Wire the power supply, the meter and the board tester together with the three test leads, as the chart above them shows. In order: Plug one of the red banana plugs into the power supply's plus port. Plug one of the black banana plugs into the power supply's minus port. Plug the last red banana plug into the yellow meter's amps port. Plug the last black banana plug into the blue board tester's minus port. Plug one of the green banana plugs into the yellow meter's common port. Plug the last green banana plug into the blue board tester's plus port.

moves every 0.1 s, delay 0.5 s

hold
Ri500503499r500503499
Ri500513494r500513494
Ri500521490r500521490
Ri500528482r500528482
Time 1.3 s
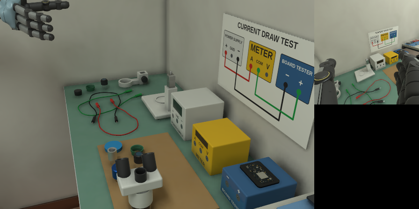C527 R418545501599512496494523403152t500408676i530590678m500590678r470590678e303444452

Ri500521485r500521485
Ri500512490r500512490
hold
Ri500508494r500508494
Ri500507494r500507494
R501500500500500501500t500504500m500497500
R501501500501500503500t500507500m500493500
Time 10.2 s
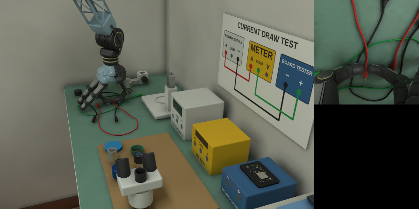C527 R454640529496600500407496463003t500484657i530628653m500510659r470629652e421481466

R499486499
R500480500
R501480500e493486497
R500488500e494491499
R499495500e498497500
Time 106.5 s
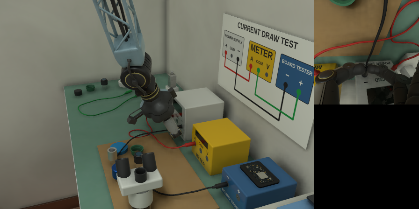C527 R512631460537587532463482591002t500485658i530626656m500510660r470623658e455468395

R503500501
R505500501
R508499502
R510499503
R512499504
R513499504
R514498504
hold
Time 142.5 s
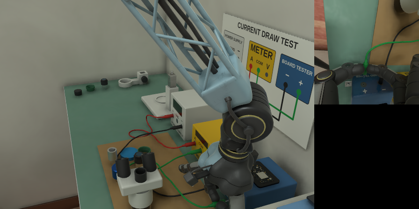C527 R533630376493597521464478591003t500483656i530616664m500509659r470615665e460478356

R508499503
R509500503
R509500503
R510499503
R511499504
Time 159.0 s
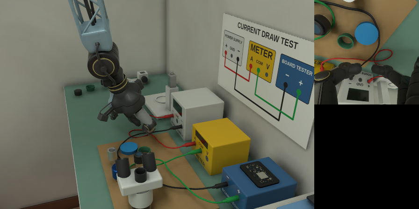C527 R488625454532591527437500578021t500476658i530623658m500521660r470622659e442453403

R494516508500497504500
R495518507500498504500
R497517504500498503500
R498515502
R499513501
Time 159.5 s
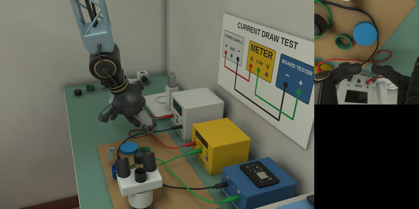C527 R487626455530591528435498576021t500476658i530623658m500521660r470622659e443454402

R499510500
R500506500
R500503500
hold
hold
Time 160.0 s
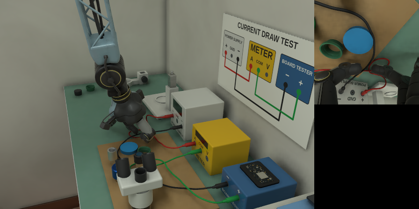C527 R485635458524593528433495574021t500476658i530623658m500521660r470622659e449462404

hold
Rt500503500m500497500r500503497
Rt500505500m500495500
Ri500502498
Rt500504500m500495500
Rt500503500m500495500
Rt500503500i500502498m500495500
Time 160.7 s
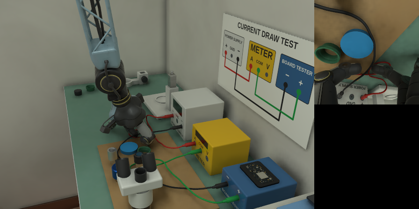C527 R485638458524593529433495574021t500476658i530623658m500521660r470622659e451464404

Rt500504500m500495500
Rt500504500m500495500
Rt500504500m500495500
Rt500504500m500496500
Rt500504500
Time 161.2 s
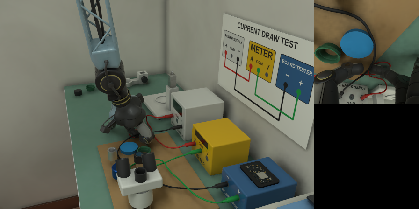C527 R485638458524593529433495574010t500482658i530622659m500515660r470621660e451464404

Rt500505500m500496500
Rt500505500m500495500
Rt500505499
Rt500506499
Rt500506498m500495498
Rt500503497i500502498m500493496r500503497
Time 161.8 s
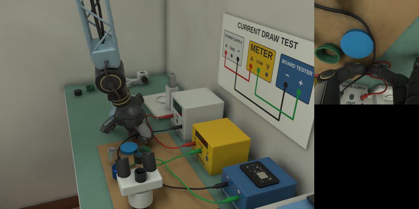C527 R485638458524593529433495574000t500487658i530622660m500508660r470621660e451464404

Rt500506495i500499500m500488493r500500499
Rt500510493i500496504m500483489r500496503
Rt500511493i500493505m500482489r500494505
Ri500493505r500494504
Ri500492506m500483489r500496503
Ri500492505r500496503
R500499500i500492505r500494504
R500497499i500494504r500497502
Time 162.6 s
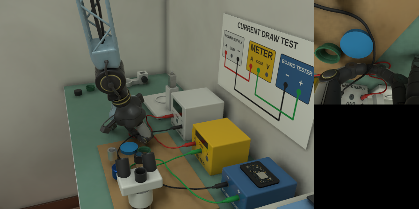C527 R485638458524593529433495574000t500489659i530618663m500507662r470617663e451464404

R500494499i500492505
R499490500i500492505r500499500
R498487499i500495503
R498486497i500496502r500498501
R499488495r500495503
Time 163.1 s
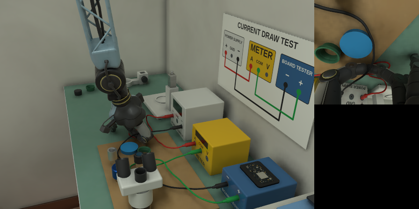C527 R485637458524593529433494574000t500490659i530611668m500507661r470609669e451464404

R500491493i500498501r500494503
R500493492i500498501r500496502
R500495493i500498501r500497501
R500497496r500497501
Ri500498501r500496501
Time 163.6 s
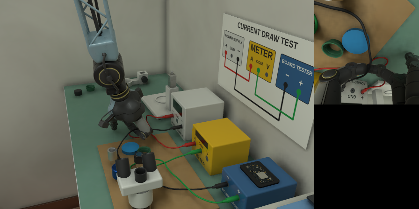C527 R484632457524593529433495574000t500490659i530602673m500507661r470606671e447459403

Rr500496502
Rr500497501
Ri500499500r500498501
hold
Ri500499500
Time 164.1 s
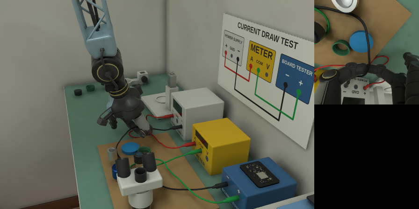C527 R484629454524593529433495574000t500490659i530599675m500507661r470600674e446456400

Ri500498501
Ri500497501
Ri500498501
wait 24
R501500499
R502501497
R504503495499500499500
R505504494
R505506496
R505507497499501500500e506507499
R505509499e506508501
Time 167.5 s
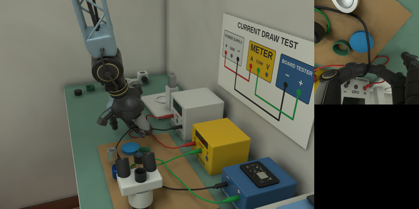C527 R485629454524593529433495574000t500490659i530595676m500507661r470595676e446456400

R504508500e506508501
R503506500e504506501
R501504500e503504500
R500502500e502502500
Re500500501
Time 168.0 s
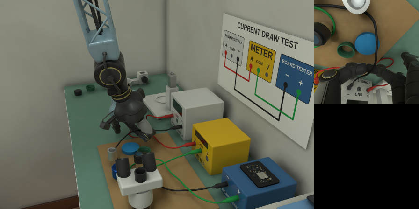C527 R487631451525593527433496574000t500490659i530595676m500507661r470595676e448458399

hold
hold
hold
hold
hold
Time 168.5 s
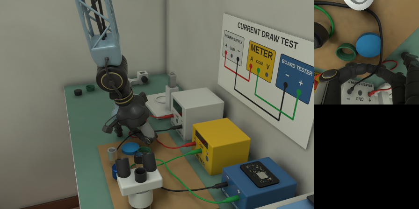C527 R488634451525593527434496575000t500490659i530595676m500507661r470595676e450461400

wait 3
R500499500500499500500
R500497500
R499496499498496501500
R498496498496493501500
R498498498495489502500
R497499498494486503500
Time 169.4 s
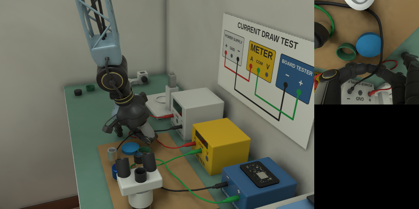C527 R488634451525593527434496575000t500490659i530595676m500507661r470595676e449461400

R497499497492485503500
R496499498492485503500
R496500498492485503500
R498500496492485503500
R497500497492485503500
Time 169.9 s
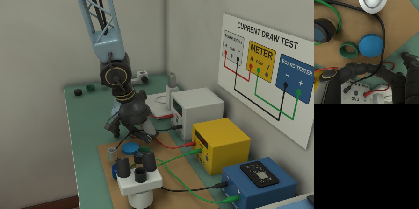C527 R487633450520595525425499566000t500490659i530595676m500507661r470595676e447459403

R496500498493486503500
R497501498495490502500
R499500499496493501500
hold
hold
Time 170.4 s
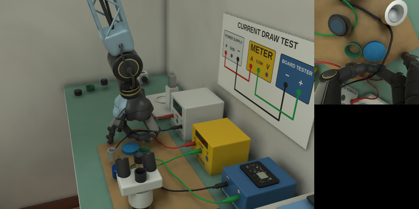C527 R485633449509598515409502542000t500490659i530595676m500507661r470595676e444458412

R499500500
hold
hold
hold
Rt500505502i500507496r500506497
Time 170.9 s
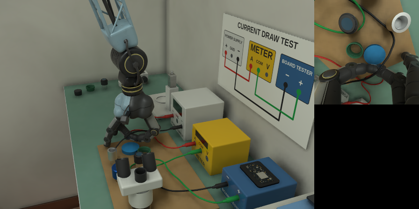C527 R484633448504600509404502529000t500490659i530595676m500507661r470595676e442458417

Rt500501505i500509495r500509495
Rt500501505i500509495r500509495
Rt500500504i500509495r500509495
Rt500501503i500509495r500509495
Ri500509495r500509495
Ri500509494r500509494
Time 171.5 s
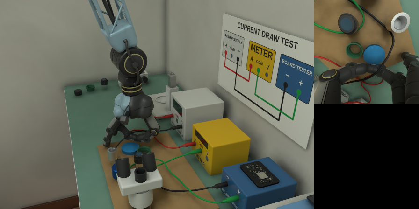C527 R484633448504600509404502529000t500490659i530596676m500507661r470595676e442458417

Ri500508494r500508494
Ri500508494r500508494
Rt500504500i500508494r500508494
Ri500508493r500506495
Rr500505495
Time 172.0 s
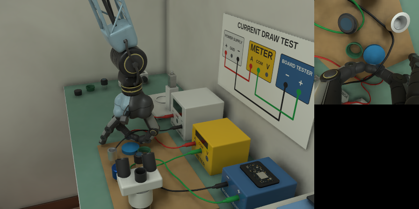C527 R484633448504600509404502529000t500486666i530610668m500504662r470610668e442458417

Rt500493500i500503497r500505496
Rt500493501i500503497r500502498
Rt500493501i500503497
Rt500492501i500503497r500501499
Rt500492501i500503497r500501499
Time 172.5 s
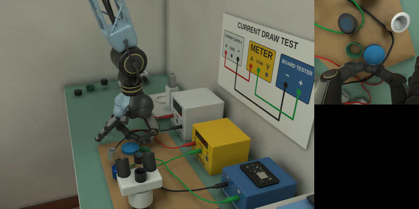C527 R484633448504600509404502529000t500485666i530623659m500503661r470621660e442458417

Rt500492500i500503497r500501500
Rt500493500r500501500
Rt500496500
Ri500503497
Rr500503497
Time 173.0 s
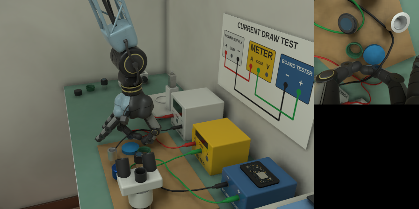C527 R484633448504600509404502529000t500477668i530621660m500495655r470624657e442458417

Ri500503497r500503497
Ri500503497
Ri500503497r500502498
Ri500503497
R499501500500499500500i500503497
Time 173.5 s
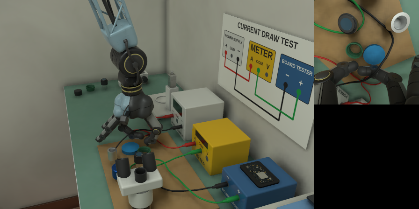C527 R484633448504600509404502529000t500467668i530619662m500490651r470626656e442458417

R497503500i500503497
R494505501499498498500i500503497
R493505501499498497500i500503497
R492504500i500504497
R492503498500499499500i500504497
R492502497i500503497
R493500498i500503497
R493500497i500503497
